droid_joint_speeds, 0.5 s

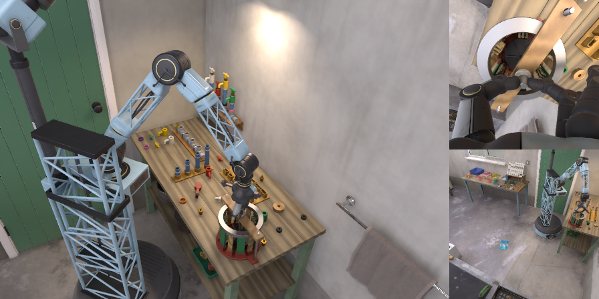R joints 62 32 -23 112 24 40 -96, 174 -598 208, 6 -1 -100, 99 -9 6, 11, tips 0 -19 156, 30 121 159, 0 15 157, -30 121 160. Torso joints 527. Base. Camera -801 -874 1291, 75 29 -59, 39 -92 5

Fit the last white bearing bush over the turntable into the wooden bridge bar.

[0.04, 0.07, 0.05, 0.01, 0.04, -0.08, -0.04, 1.00, 0.000, 0.003, -0.002, 0.000, -0.029, 0.024, 0.000, -0.010, -0.003, 0.000, -0.032, 0.024, -0.001, 0.000, 0.000, 0.000]
